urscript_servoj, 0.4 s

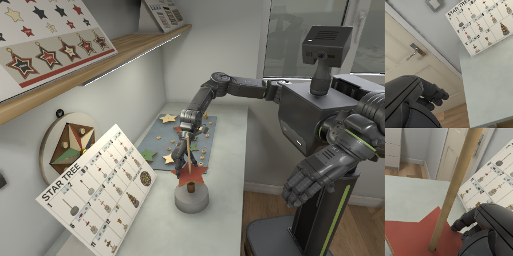R joints 101 17 -106 79 -76 37 -146, 581 78 141, -21 33 -92, 84 54 0, 52, tips 13 -5 105, 13 82 105, 5 38 52, -8 35 48, -18 34 43. L joints 43 120 -16 112 115 -72 12, 363 438 345, 0 0 -100, -100 0 0, 81, tips 13 10 103, 18 -89 104, 3 -90 105, -11 -90 102, -24 -88 86. Torso joints 694. Base. Camera 635 746 704, -11 -86 -49, -99 15 -5
servoj([1.7618, 0.3052, -1.8432, 1.3789, -1.3326, 0.6531, -2.5522]) # right
rq_move(89) # right
set_thumb([0.013, -0.005, 0.105]) # right
set_index([0.013, 0.082, 0.105]) # right
set_middle([0.005, 0.038, 0.052]) # right
set_ring([-0.008, 0.035, 0.048]) # right
set_little([-0.018, 0.034, 0.043]) # right
servoj([0.7521, 2.0887, -0.2854, 1.9524, 2.0111, -1.2497, 0.2062]) # left
rq_move(0) # left
set_thumb([0.013, 0.010, 0.103]) # left
set_index([0.018, -0.089, 0.104]) # left
set_middle([0.003, -0.090, 0.105]) # left
set_ring([-0.011, -0.090, 0.102]) # left
set_little([-0.024, -0.088, 0.086]) # left
set_torso([0.694])
set_base([0.000, 0.000, 0.0000])

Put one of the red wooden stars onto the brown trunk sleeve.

servoj([1.7115, 0.2942, -1.9019, 1.3781, -1.3707, 0.5689, -2.5404]) # right
rq_move(138) # right
set_thumb([0.013, 0.012, 0.107]) # right
set_index([0.013, 0.066, 0.107]) # right
set_ring([-0.009, 0.035, 0.048]) # right
servoj([0.7524, 2.0893, -0.2847, 1.9519, 2.0118, -1.2507, 0.2059]) # left
set_base([0.000, 0.000, 0.0001])
